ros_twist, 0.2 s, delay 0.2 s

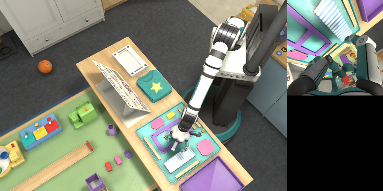R 289 622 156, 17 30 -94, 74 59 33, 39, tips 0 28 100, 51 -16 147, 16 22 108, -16 22 108, -51 -16 147. Base. Camera 337 1080 1518, 12 -47 -87, -98 -19 -3

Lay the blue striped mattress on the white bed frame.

twist: {linear: {x: -0.073, y: 0.074, z: -0.137}, angular: {x: 0.03, y: -0.32, z: 0.07}}
gripper: {position: 0.039}
thumb: {thumb_x: 0.000, thumb_y: 0.000, thumb_z: 0.000}
index: {index_x: 0.000, index_y: 0.000, index_z: 0.000}
middle: {middle_x: 0.000, middle_y: 0.000, middle_z: 0.000}
ring: {ring_x: 0.000, ring_y: 0.000, ring_z: 0.000}
little: {little_x: 0.000, little_y: 0.000, little_z: 0.000}
cmd_vel: {linear: {x: 0.000, y: 0.000}, angular: {z: 0.00}}
